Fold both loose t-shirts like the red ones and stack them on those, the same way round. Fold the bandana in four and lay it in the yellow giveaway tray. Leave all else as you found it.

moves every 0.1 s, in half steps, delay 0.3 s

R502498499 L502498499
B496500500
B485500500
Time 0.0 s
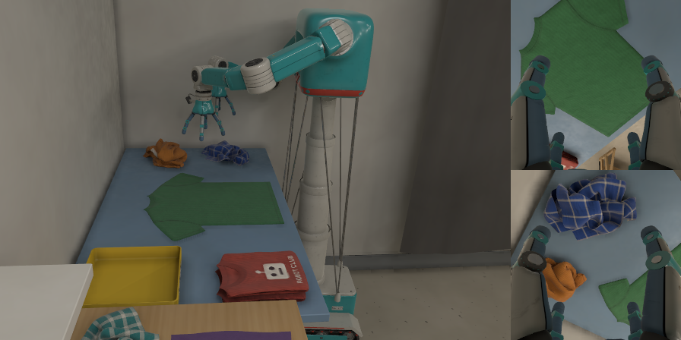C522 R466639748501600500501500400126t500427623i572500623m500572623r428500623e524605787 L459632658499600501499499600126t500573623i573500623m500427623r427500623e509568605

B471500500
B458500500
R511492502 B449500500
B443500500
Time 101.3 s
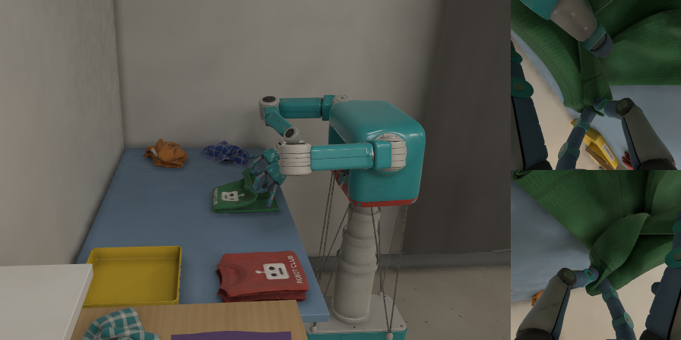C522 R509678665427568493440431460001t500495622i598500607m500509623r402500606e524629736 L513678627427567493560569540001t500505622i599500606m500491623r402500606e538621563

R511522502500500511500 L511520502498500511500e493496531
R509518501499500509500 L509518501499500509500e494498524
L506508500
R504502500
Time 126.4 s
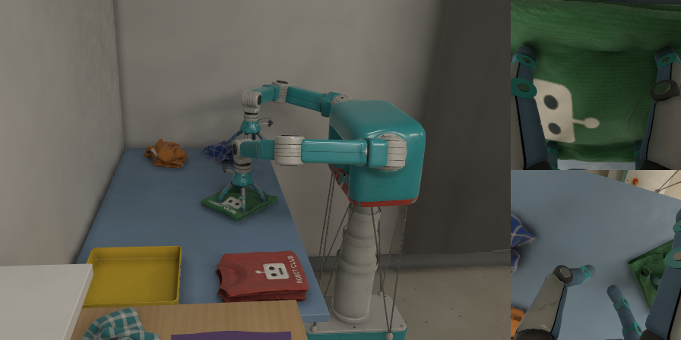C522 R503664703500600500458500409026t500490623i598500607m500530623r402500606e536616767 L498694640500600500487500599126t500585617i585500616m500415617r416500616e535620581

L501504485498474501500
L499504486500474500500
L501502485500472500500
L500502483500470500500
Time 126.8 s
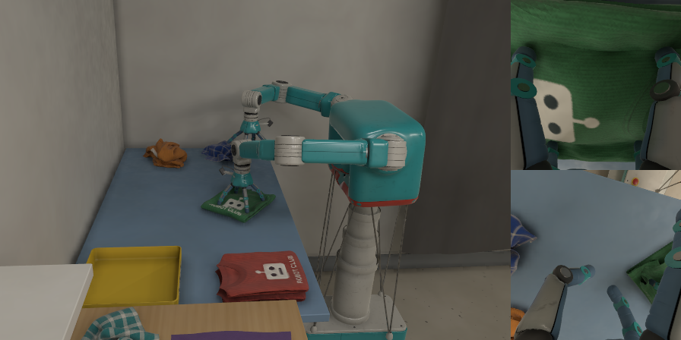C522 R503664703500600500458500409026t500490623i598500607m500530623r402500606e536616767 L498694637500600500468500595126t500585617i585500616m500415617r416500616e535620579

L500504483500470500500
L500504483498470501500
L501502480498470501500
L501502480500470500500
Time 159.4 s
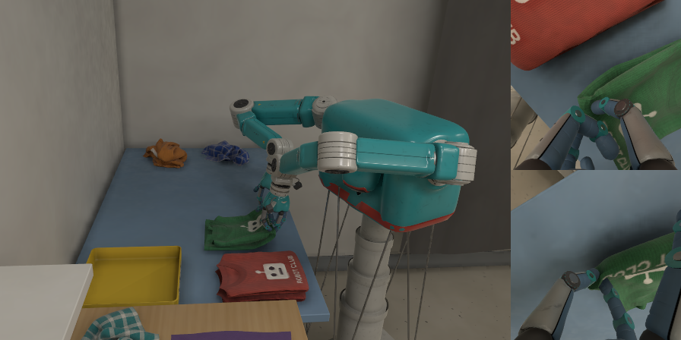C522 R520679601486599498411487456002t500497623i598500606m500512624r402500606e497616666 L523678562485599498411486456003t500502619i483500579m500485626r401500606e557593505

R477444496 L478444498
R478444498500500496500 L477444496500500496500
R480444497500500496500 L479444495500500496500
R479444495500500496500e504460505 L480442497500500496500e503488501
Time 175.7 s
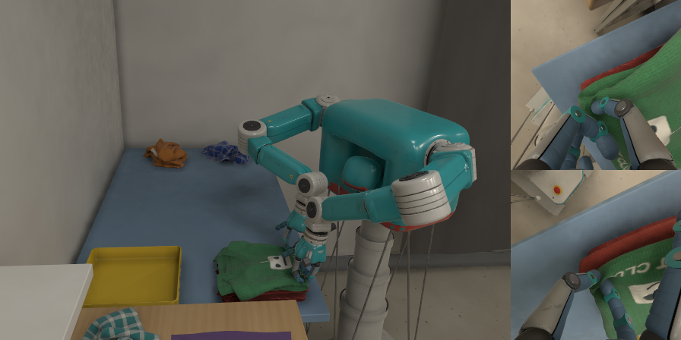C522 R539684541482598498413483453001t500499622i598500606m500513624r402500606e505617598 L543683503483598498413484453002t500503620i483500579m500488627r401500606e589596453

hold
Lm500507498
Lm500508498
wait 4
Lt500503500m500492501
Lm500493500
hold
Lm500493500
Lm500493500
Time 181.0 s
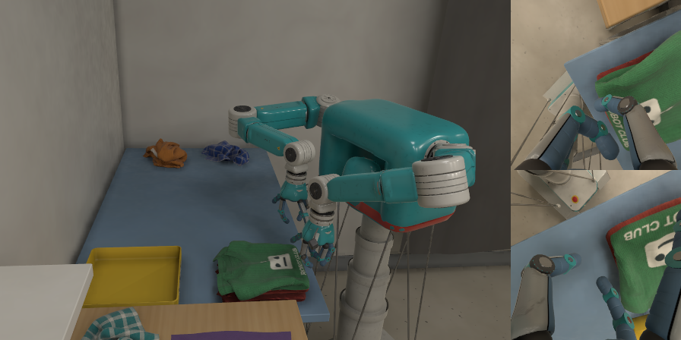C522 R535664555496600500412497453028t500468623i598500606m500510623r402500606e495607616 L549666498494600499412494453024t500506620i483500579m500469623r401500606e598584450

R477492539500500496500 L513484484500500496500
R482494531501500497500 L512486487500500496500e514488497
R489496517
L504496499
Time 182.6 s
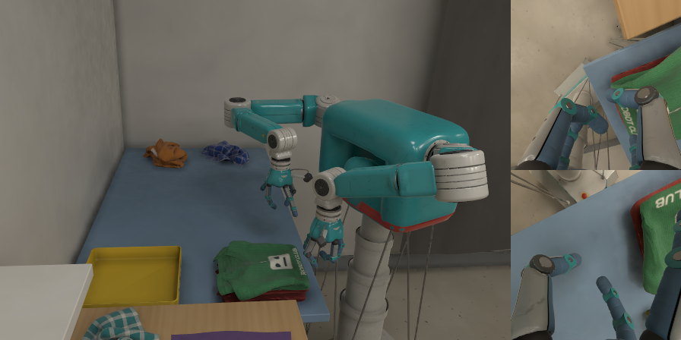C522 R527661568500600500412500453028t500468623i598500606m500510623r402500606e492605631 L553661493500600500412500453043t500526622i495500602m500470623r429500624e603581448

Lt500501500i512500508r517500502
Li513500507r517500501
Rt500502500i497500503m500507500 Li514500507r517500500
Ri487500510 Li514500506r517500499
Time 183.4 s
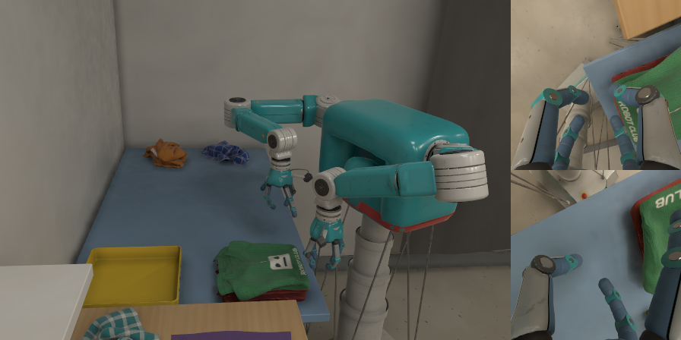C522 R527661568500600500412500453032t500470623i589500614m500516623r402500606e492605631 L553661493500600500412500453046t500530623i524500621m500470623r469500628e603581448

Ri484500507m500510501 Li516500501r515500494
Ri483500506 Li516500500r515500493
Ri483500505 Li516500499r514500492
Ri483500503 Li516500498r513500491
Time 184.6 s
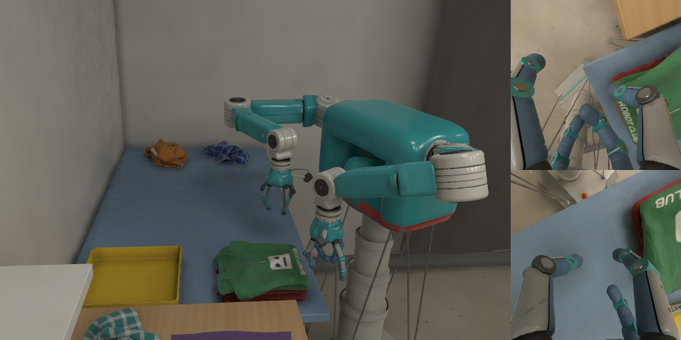C522 R527661568501600500412500452045t500470623i531500628m500529623r402500606e492605631 L553661492500600500411500454046t500530623i581500617m500470623r516500600e603581448

R490498497494490502500i485500494 L484498493504518500500i507500496r501500495
R490498497494488500500i485500493 L484498493504520500500i506500496r500500495
R490498497496486500500i486500492 L484498491505522502500i506500496r500500495
R490498495494484500500i486500491 L482498492505524502500i504500496r500500495
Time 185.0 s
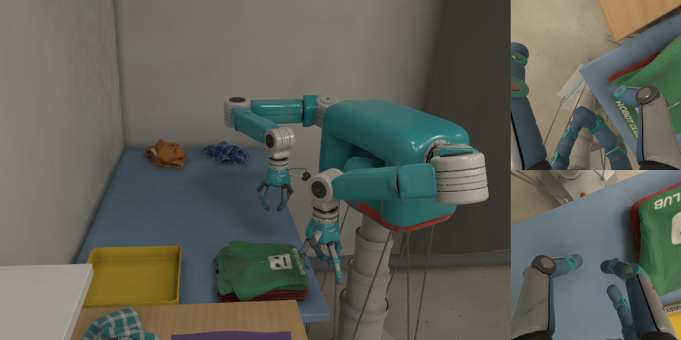C522 R525661567500600498416499446045t500470623i515500624m500529623r402500606e492606633 L550661491500600503407501464046t500530623i590500612m500470623r518500593e603582448

R490498495494484500500i487500490 L480498493505524502500r500500495
R488498496494484500500i488500490 L480498493506526504500r500500495
R487498494492484501500i489500489 L479498491506528504500r499500495
R486500492490482502500i490500489 L477498490508528503500r499500495
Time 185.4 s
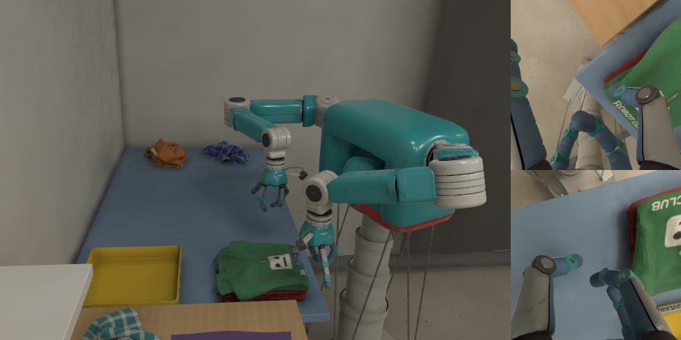C522 R523661566501600493422497437045t500470623i498500614m500529623r402500606e492606635 L546661490500600507402501480046t500530623i597500607m500470623r518500587e603584448

R485500495492482501500i493500491 L476500492508530505500r499500496
R485500495492482501500i496500493 L476500492508530505500i504500497
R484500493490482502500i498500494 L476498492507532506500
R484502493491480504500i499500495 L476498492507532508500
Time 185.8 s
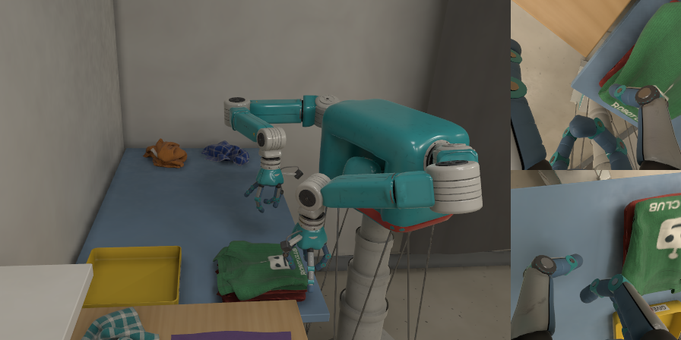C522 R519662565502599487432492427045t500470623i484500601m500529623r402500606e492607639 L540661488499599513400498504046t500530623i594500609m500470623r517500580e601588448

R485502495491480504500i499500495 L474500493509532507500
R486502492489480504500i499500495 L474500493509532507500e487510505
R484500491489480504500i500500495e500502517 L474500495510534509500
R482500492489480504500i500500495e501502514 L473498498508534510500
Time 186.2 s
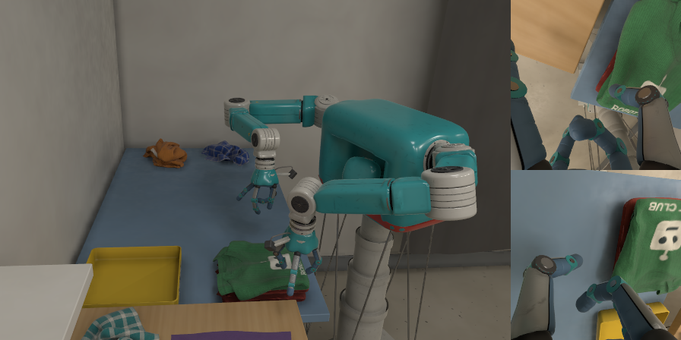C522 R516663563503598480444485419045t500470623i482500594m500529623r402500606e492609642 L534662486498598519404492527046t500530623i599500606m500470623r517500579e599591448

R484502493489482504500i500500495e501502514 L473500498508532510500
R484506493489482504500i500500495 L474504495511532511500
R484506491489480504500i500500495 L473504496511532511500
R484506491487480505500i501500495 L473506498509532512500
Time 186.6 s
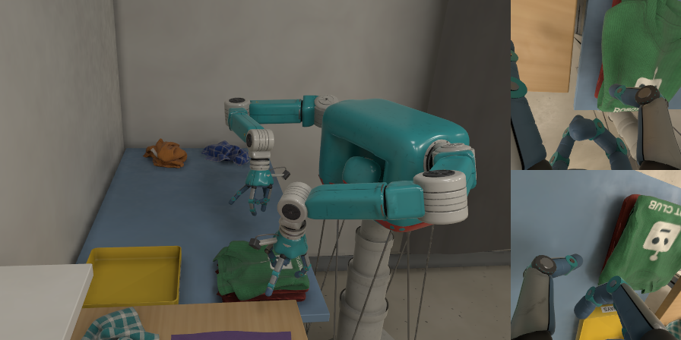C522 R512664561503596473457476413045t500470623i482500588m500529623r402500606e492609645 L528662485497596526414484549046t500530623i599500606m500470623r517500579e596594449

R484506491487482505500i501500495 L476506499510530513500
R486508492490484506500i501500496 L475508497510530513500
R487508490490484506500 L475510497510528513500
R486508492488484507500 L478510498510528513500
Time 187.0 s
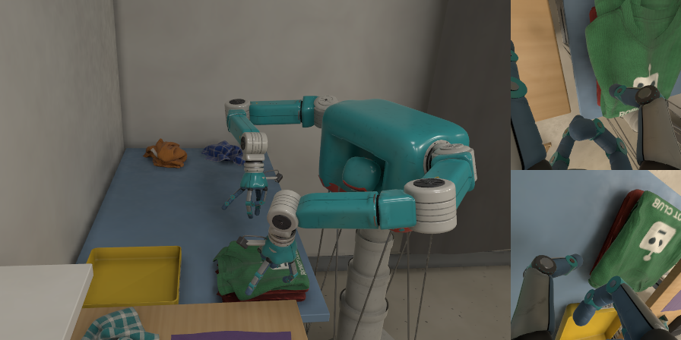C522 R508665559504594465469468410045t500470623i482500582m500529623r402500606e492611648 L522663484497594534428474564046t500530623i599500606m500470623r517500579e594598450

R486508492488484507500 L478510498510528513500
R486510492490484506500 L478510500510526513500
R488510492490486506500 L478510500508524514500
R488510492490486506500 L480512499507522512500
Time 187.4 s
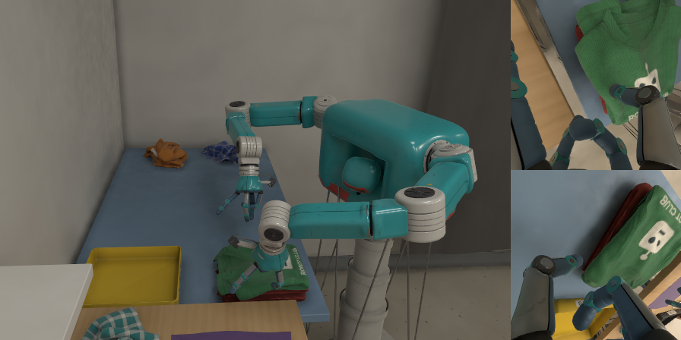C522 R505668557504591458482459410045t500470623i483500579m500529623r402500606e493614650 L517666484495591541446463576046t500530623i599500606m500470623r517500579e590604452

R488510492490488506500 L482510498507520512500
R489510494490488506500 L483510500508520514500
R491508493491488505500 L484510502507518512500
R492506495491490505500 L486508501506518510500
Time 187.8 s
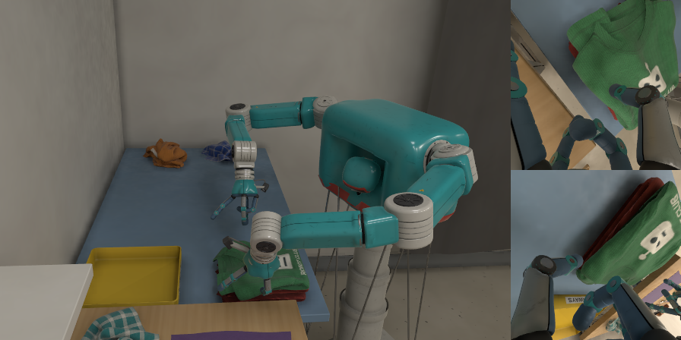C522 R502671554506587451495451413045t500470623i483500579m500529623r402500606e493617652 L511669484495587549466453581046t500530623i599500606m500470623r517500579e586610456

R493506494491492505500 L486508501506516510500
R492506495493492505500 L487508501506514510500
R494506496495492504500 L489506500505512509500
R496504495495494504500 L492504501503510507500
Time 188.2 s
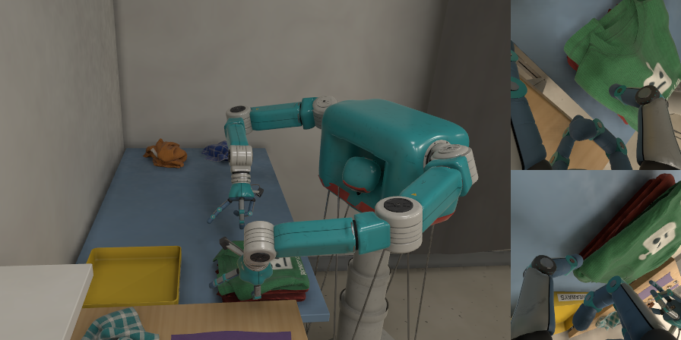C522 R500673553506584446504446416045t500470623i483500579m500529623r402500606e494619654 L508672484494584554482446582046t500530623i599500606m500470623r517500579e582615459

R497502499 L496502501502506506500
R500498500498500501500
hold
hold
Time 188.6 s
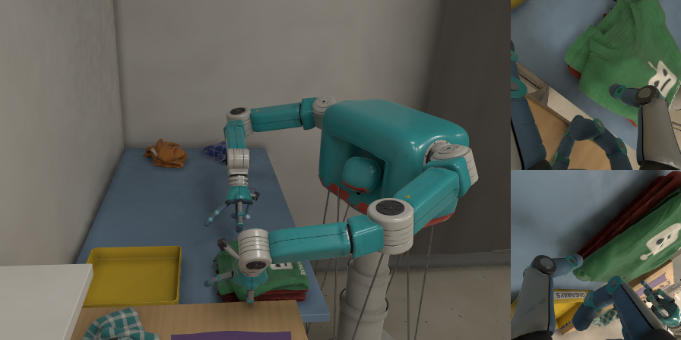C522 R498674552506582444509443418045t500470623i483500579m500529623r402500606e494621654 L506673484494582557491443582046t500530623i599500606m500470623r517500579e580617462

Lt500491500m500490500
Lt500490502
Lt500489502m500489500
Lt500487499m500488500
Lm500486500
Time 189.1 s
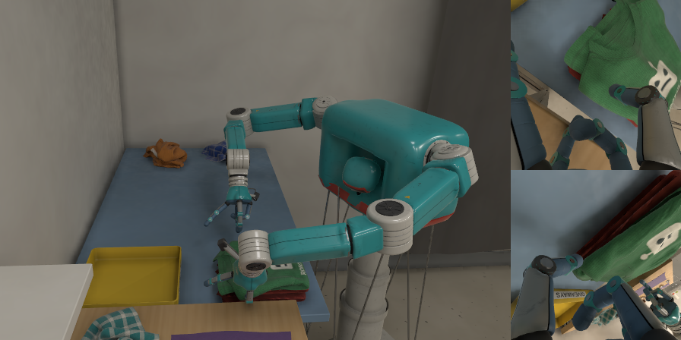C522 R498674552506582443509443418045t500470623i483500579m500529623r402500606e494621654 L506673484494582557491443581045t500528623i599500606m500469623r517500579e580617462

Lm500484501
Lm500484501
Lt500499500m500484501
Lm500484500
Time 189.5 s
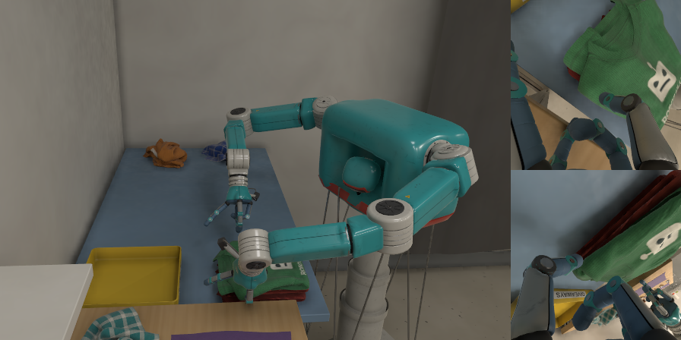C522 R498674552506582443509443418045t500470623i483500579m500529623r402500606e494621654 L505673484493582557491443581034t500512623i599500606m500464622r517500579e580617462

hold
Lt500498499m500484500
Lt500497498
Rt500493500m500491500 Lt500497497
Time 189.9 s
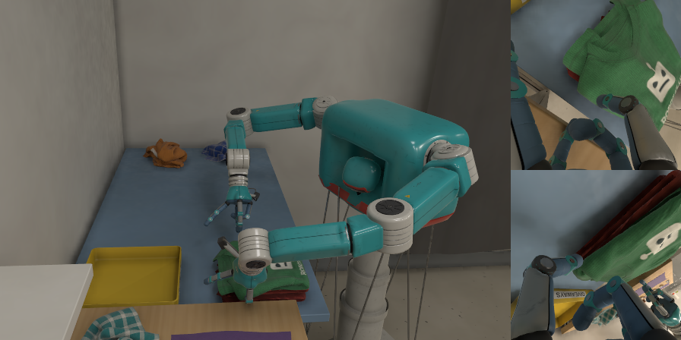C522 R498674552506582443509443418045t500470623i483500579m500529623r402500606e494621654 L505673485493582557491443581034t500510623i599500606m500463623r517500579e580617462

Rm500493501
Rm500493501
Rm500493501 Lt500499499
Rm500493501
Rm500492500
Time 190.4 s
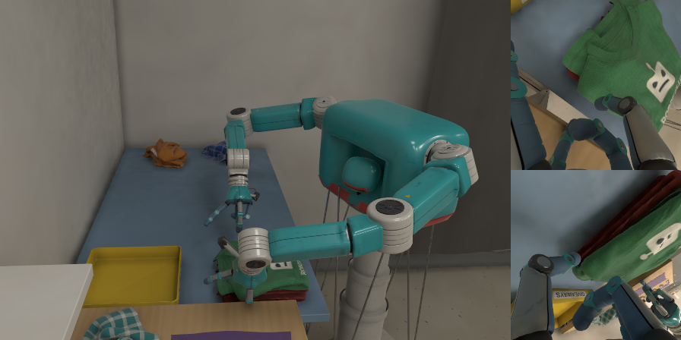C522 R498674552506582443509443418046t500464623i483500579m500524624r402500606e494621654 L505672485493582557491443581031t500507620i599500606m500462623r517500579e580617462

Rm500491498
hold
Lt500500501
hold
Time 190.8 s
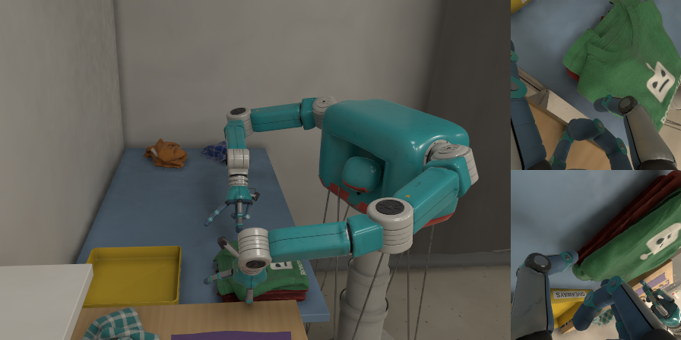C522 R498674552506582443509443418040t500463623i483500579m500517625r402500606e494621654 L505672485493582557491443581031t500506620i599500606m500462623r517500579e580617462

hold
R502500499497500499500 L504506494503498501500t500501500
R503502501494500500500 L503506492506498504500
R504502500491500499500 L504510494508498505500
R504502500491500499500 L504514494510498505500t500499500
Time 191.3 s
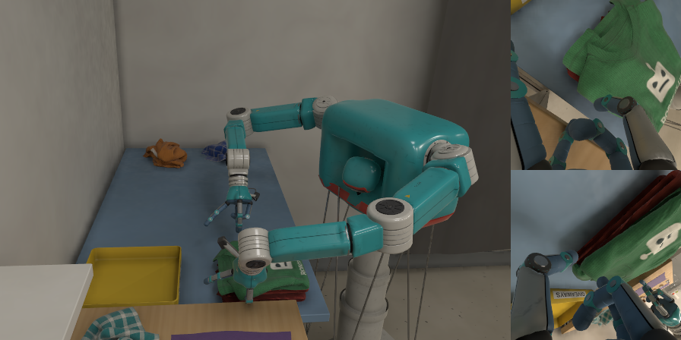C522 R498674552506582443509443418034t500463623i483500579m500511623r402500606e494621654 L505672485493582557491443581031t500506620i599500606m500462623r517500579e580617462

R504506499491500499500 L504518494513498506500t500499500
R504508499489498500500 L505522496515498505500m500484501
R504508499489498498500 L506526498516498507500m500484501
R501508497489500498500 L505532502516498507500m500484501
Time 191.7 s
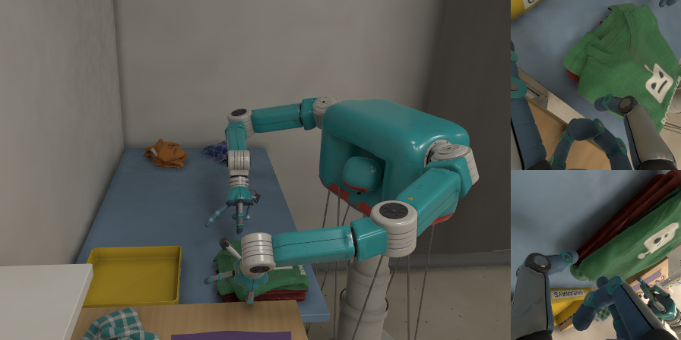C522 R499675552507579438508438422034t500463623i483500579m500511623r402500606e495623656 L506672484490578561493438578030t500507620i599500606m500464622r517500579e581618461

R502512495490500497500 L506538504517498506500m500484501
R502512495491500499500 L505544507519500504500m500484501
R500514496491500499500 L506550510520502503500m500484502
R500512494491500499500 L507554517521502505500m500484502
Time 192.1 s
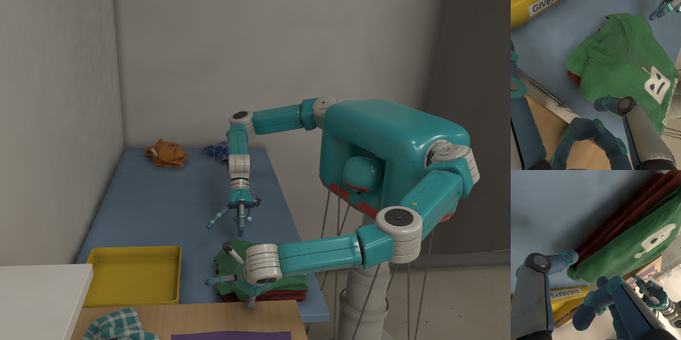C522 R500677552508573432508431428034t500463623i483500579m500511623r402500606e497627659 L506672482483572567495431572024t500506620i599500606m500469620r517500579e585622459

R499514492493500498500 L506558521523502504500m500484503
R494496500502500499500 L496498500499500496500m500481505
L496500500499500498500
R496492501
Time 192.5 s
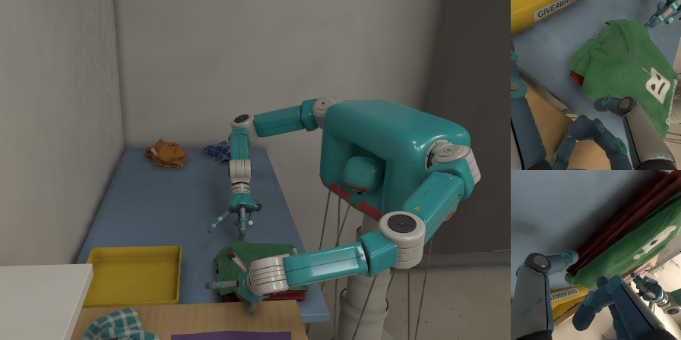C522 R501679551508568427508427432034t500463623i483500579m500511623r402500606e498630660 L506674480479567572498426568012t500506620i599500606m500481615r517500579e585624459

hold
hold
hold
L506512504
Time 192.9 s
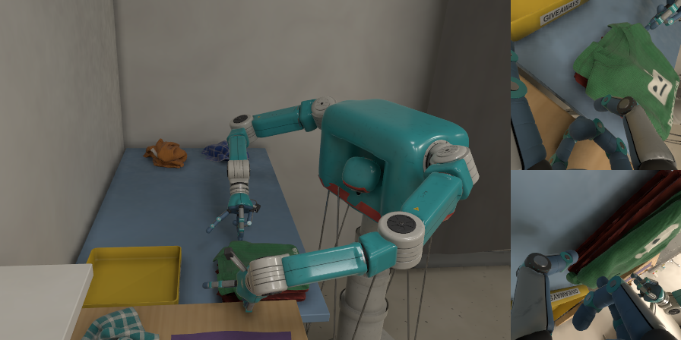C522 R500679551508569428508427432034t500463623i483500579m500511623r402500606e498629660 L505672479478567571498427568018t500506620i599500606m500475617r517500579e585624459

L506510504
L506508504
L506508504
L505506502
L505506502
L503504503501500497500
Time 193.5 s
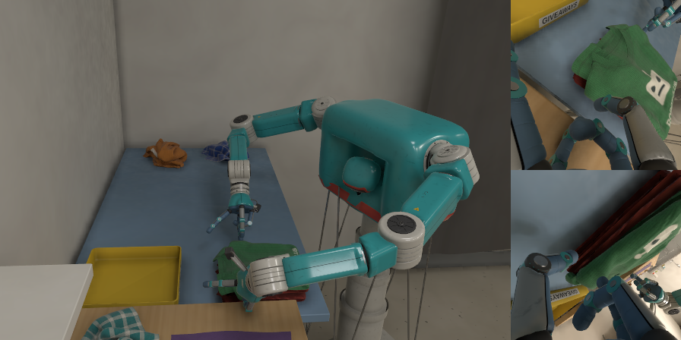C522 R500679551508569428508427432034t500463623i483500579m500511623r402500606e498629660 L505672480478566572498426567019t500506620i599500606m500473617r517500579e585624459

L504502505497500497500
L505498507492500497500
L504494511489500494500
L502490512486500492500
L501486513484502493500
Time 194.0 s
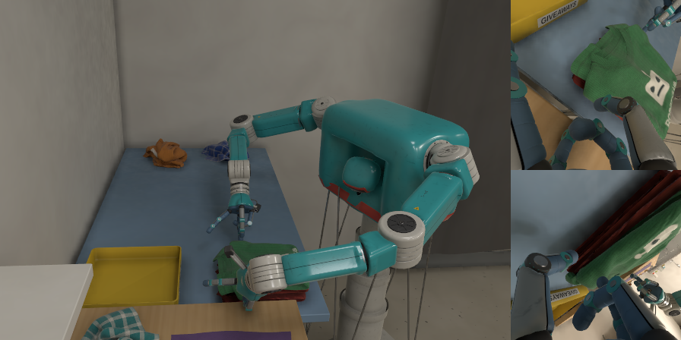C522 R500679551508569428508428432034t500463623i483500579m500511623r402500606e498629660 L505672480479568571498427569023t500506620i599500606m500470618r517500579e585623459

L501484513484502493500
L502486512487500494500
L502488510490500495500
hold
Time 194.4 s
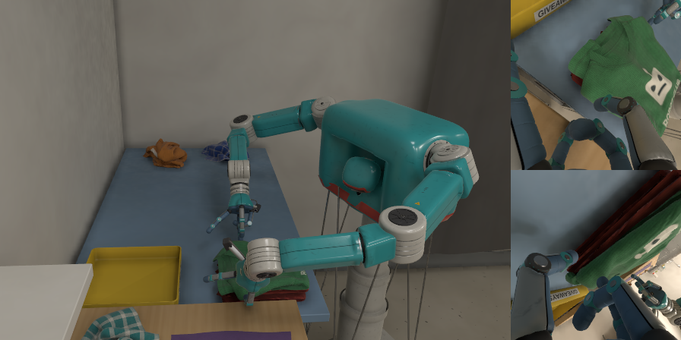C522 R500679551508569428508428432034t500463623i483500579m500511623r402500606e498629660 L505670483483576563495436576030t500506620i599500606m500463620r517500579e585619458

hold
hold
Lm500494501
Lm500494502
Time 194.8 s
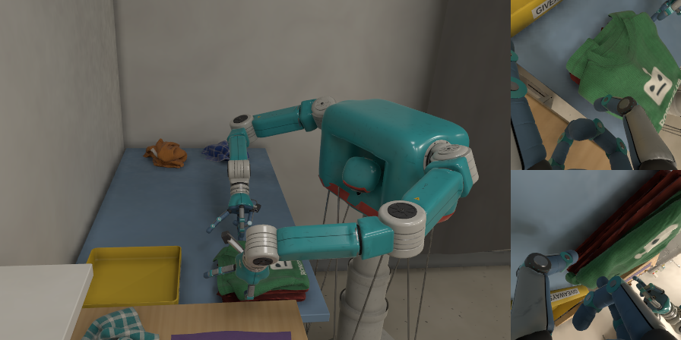C522 R500679551508569428508428432034t500463623i483500579m500511623r402500606e498629660 L505669484486580558493440580030t500506620i599500606m500463620r517500579e584616458

Lm500496502
Lm500498502
hold
Lm500500501
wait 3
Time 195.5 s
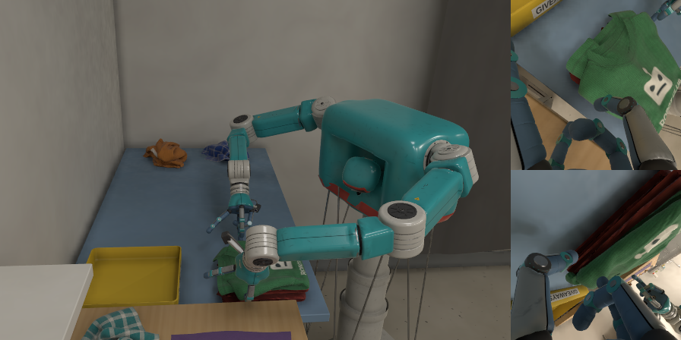C522 R500679551508569428508428432034t500463623i483500579m500511623r402500606e498629660 L505669484486580558493440580036t500506620i599500606m500457623r517500579e584616458

hold
L501496502496504501500
L501496504493508503500
L500496506491510504500
L500496506491510504500
L500496506491510505500
L500496506490512506500
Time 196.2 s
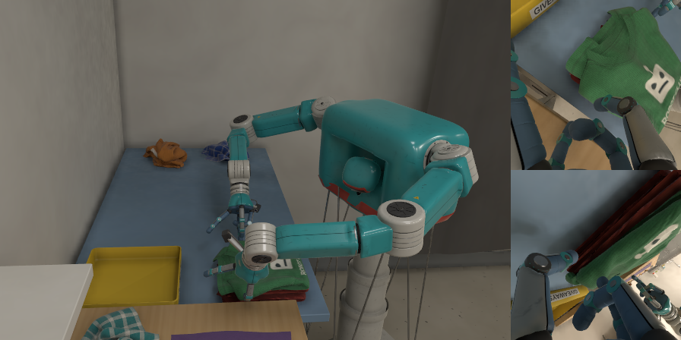C522 R500679551508569428508428432034t500463623i483500579m500511623r402500606e498629660 L505669484487582556497443582036t500506620i599500606m500457623r517500579e584616458

L500496506490512506500
L501496508489514504500
L503498507487516505500
L501498508488516507500
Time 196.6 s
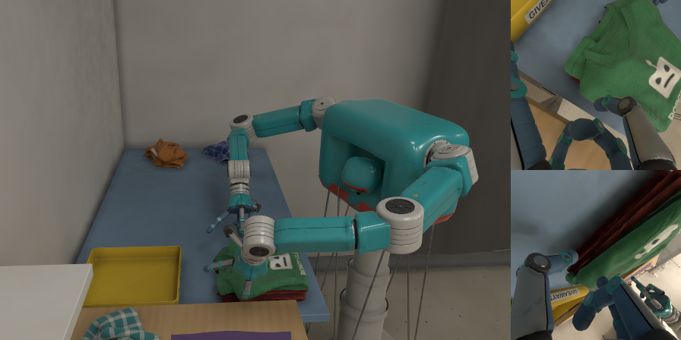C522 R500679551508569428508428432034t500463623i483500579m500511623r402500606e498629660 L505669485488586550507450586036t500506620i599500606m500457623r517500579e583614458

R502498499 L501496508488516507500
L501496508486518508500
L501498508486520508500
R503498501 L501498508487520505500
